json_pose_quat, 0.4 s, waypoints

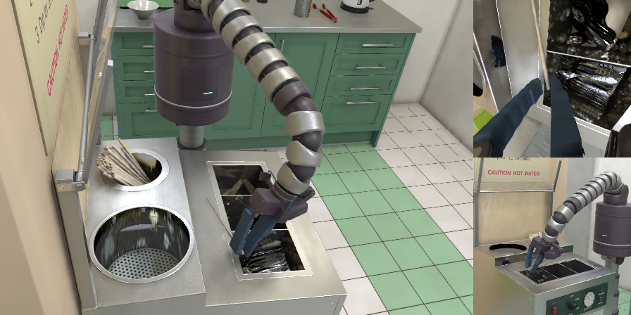R 742 31 282, 10 -45 -89, -27 85 -46, 23. Camera 1455 -234 1153, -76 23 -60, 22 97 9
{"arm": {"position": [0.742, 0.031, 0.282], "rotation": [0.018, -0.142, 0.962, -0.234], "gripper": 0.023}}

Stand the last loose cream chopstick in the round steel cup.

{"arm": {"position": [0.742, 0.026, 0.272], "rotation": [0.020, -0.143, 0.961, -0.235]}}
